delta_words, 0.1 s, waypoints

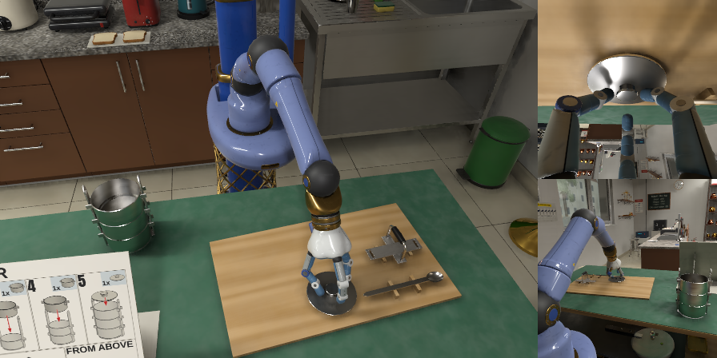R 140 758 480, 14 87 -47, 95 -26 -18, 44, tips 0 -30 147, 25 15 147, -26 15 147. Base. Camera 800, 0 67 74, 100 0 0

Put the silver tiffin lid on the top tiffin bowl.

R down 5 tipaway 0t500500500i500500500m500500500 B500500500
